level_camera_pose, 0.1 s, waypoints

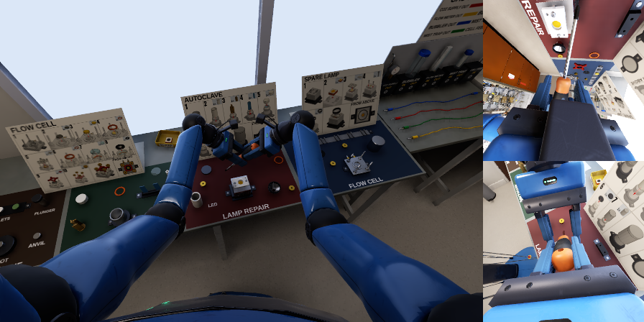R 26 671 506, -71 71 3, 5 0 100, 32. L 4 703 507, 69 72 -4, 4 1 100, 47. Base. Camera 910, 0 82 57, 100 0 0
R507668377429571503505500600032 L501676377569572496504501600047 B500500500

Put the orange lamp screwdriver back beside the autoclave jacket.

R506668377429571503505500600000 L501676377569572496504501600007
